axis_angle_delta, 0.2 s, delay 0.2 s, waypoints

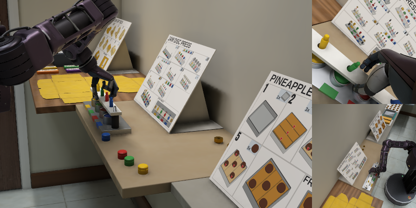R 533 39 79, 1 -2 -100, 86 -50 2, 37, tips 12 13 104, 19 63 105, 5 63 106, -9 37 47, -18 35 43. Base. Camera -443 -1050 463, 73 63 -27, 66 -75 1

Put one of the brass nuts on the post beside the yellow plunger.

position: 0.0 0.0 7.1; rotation: -0.16 -0.34 0.93 0.4; gripper: 4.5; thumb: 0.1 -0.3 0.0; index: 0.0 0.5 0.0; middle: 0.0 0.5 0.0; ring: 0.0 -0.2 0.7; little: 0.0 -0.1 0.4
base: 0.0 0.0 0.0
